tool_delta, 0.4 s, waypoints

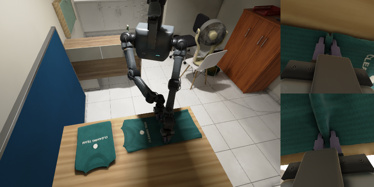R 175 1039 638, 4 97 -22, -98 0 -20, 18. L 214 1038 435, 4 97 -22, -98 0 -19, 18. Base. Camera 1838, 1 75 67, 100 -1 0

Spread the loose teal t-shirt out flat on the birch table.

R497500503500500500491 L497499503500500500491 B500500500
